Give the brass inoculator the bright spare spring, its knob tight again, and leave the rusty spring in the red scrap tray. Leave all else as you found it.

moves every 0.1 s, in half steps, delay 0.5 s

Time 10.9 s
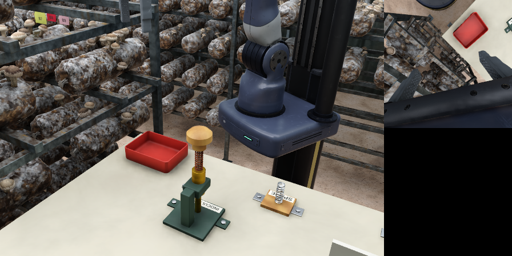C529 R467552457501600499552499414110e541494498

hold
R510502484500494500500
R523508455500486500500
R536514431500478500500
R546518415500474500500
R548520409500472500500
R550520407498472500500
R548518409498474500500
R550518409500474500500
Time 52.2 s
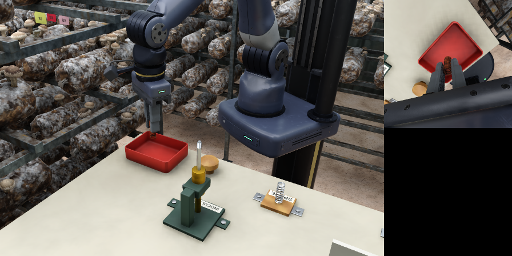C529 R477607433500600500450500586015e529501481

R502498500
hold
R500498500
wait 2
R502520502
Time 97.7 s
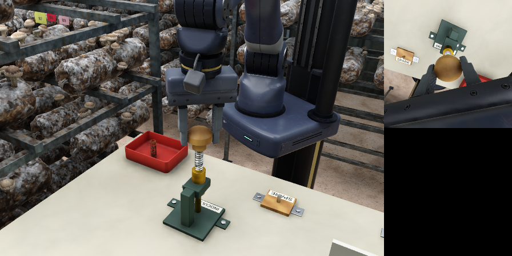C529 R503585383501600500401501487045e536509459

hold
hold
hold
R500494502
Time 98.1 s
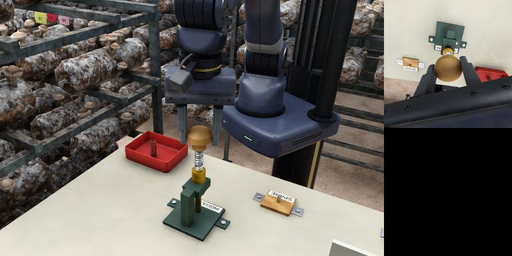C529 R503585383501600501400501507045e536510459

R500474502
R502450504498500500540
R502442506498500500540
R504444510500500500540
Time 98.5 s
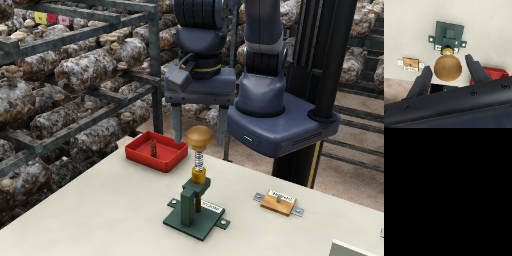C529 R503585383501600501400501509064e536509459

R513452532500500500536
R521454557
R530456575
R532460581
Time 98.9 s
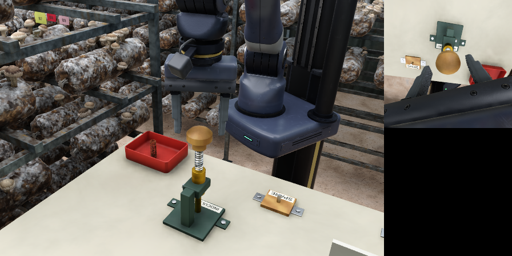C529 R503578383501600500400501509070e537509460

R532468577
R528476569
R521482555
R515486542
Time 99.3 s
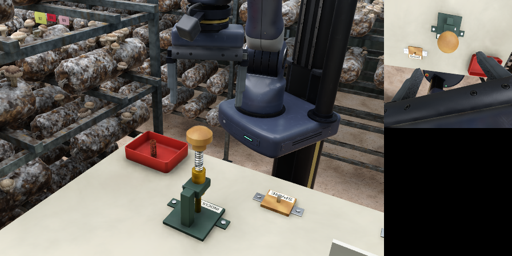C529 R506568392501600500400501509106e540504467

R509492522
hold
R500500502500502502500
hold
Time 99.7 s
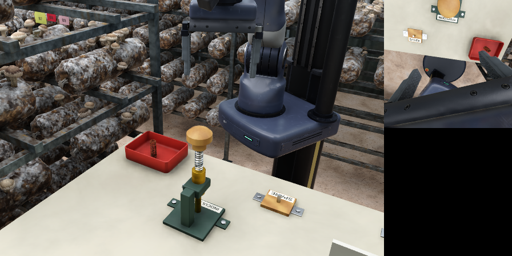C529 R513562407501600500400501509110e546497483

R498498502500500500500
hold
hold
hold
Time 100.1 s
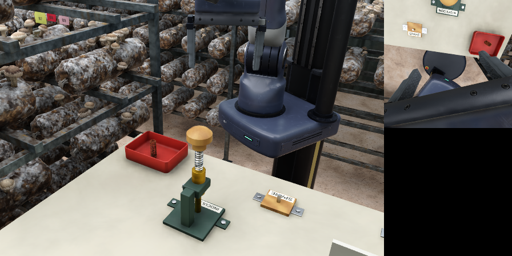C529 R515560411500600500400500509110e549495488

hold
hold
hold
hold
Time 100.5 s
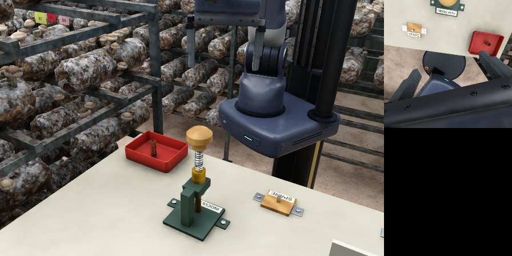C529 R515560411500600500400500510110e549495488

hold
hold
hold
hold
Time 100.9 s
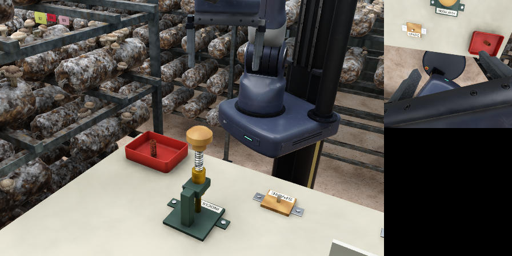C529 R515560411500600500400500510110e549495488

hold
hold
hold
hold
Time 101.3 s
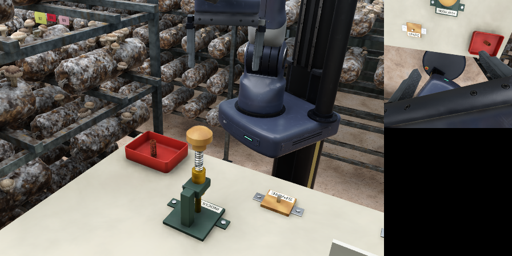C529 R515560411500600500400500510110e549495488

done
